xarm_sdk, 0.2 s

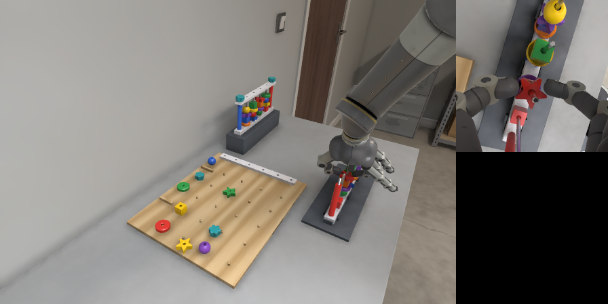R 486 -245 99, -2 -44 -90, -99 -14 9, 29, tips 0 -28 158, 30 111 167, 0 25 161, -30 117 164. Base. Camera 469 536 595, 40 -76 -52, -88 -47 1
arm.set_servo_cartesian([486.2, -244.6, 99.0, 174.2, -25.8, -79.2])
arm.set_gripper_position(164)
arm.move_thumb(0.0, -28.0, 158.1)
arm.move_index(30.3, 111.3, 167.2)
arm.move_middle(0.0, 24.6, 160.5)
arm.move_ring(-30.3, 117.0, 163.7)
base.move(0.0, 0.0, 0.0)

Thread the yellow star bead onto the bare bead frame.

arm.set_servo_cartesian([486.2, -244.5, 99.0, 174.2, -25.8, -79.2])
arm.set_gripper_position(176)
arm.move_thumb(0.0, -28.5, 158.2)
arm.move_index(30.3, 122.3, 159.2)
arm.move_middle(0.0, 25.5, 160.5)
arm.move_ring(-30.3, 123.0, 157.7)
